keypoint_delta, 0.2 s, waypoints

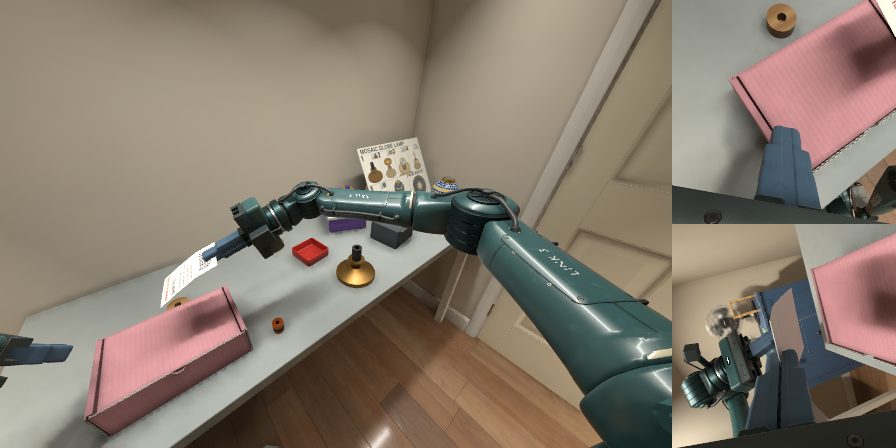R -228 263 323, -83 33 -45, 29 94 16, 0. L -392 316 174, 7 86 50, 99 0 -14, 0. Base. Head -14 31. Camera 479, 0 52 86, 100 0 0

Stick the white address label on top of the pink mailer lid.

R447545486518502471518502473 L500500501500501499501501499 B500500500
